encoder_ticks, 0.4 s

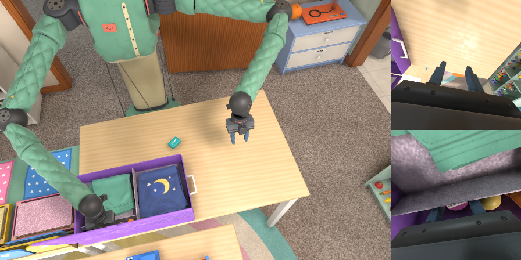R joints 74 31 -92 70 -110 65 -136, 988 -206 805, 24 0 -97, 0 100 0, 52. L joints 85 68 -92 108 76 -73 42, 772 441 993, 25 0 -97, 0 100 0, 47. Torso joints 728. Base. Camera 1317 193 2048, -52 6 -85, 19 98 -5
2891,2402,1002,2840,798,2785,495,52,3012,2824,1004,3278,2913,1218,2528,47,728,0,0,2048

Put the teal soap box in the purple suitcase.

2896,2404,1004,2846,800,2792,496,52,3012,2824,1004,3278,2913,1218,2528,47,729,0,0,2048
